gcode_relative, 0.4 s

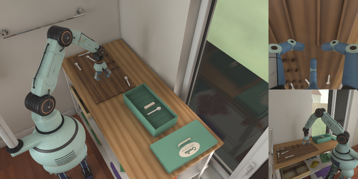R 222 -460 86, -1 -1 -100, 53 85 -1, 44, tips 0 -30 133, 26 15 133, -26 15 132. Base. Camera -956 -32 1274, 58 -35 -73, -52 -85 0

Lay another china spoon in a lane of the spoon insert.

G91 G1 X104.2 Y34.3 Z-13.5 A0.1 B0.1 C12.4 S44.2
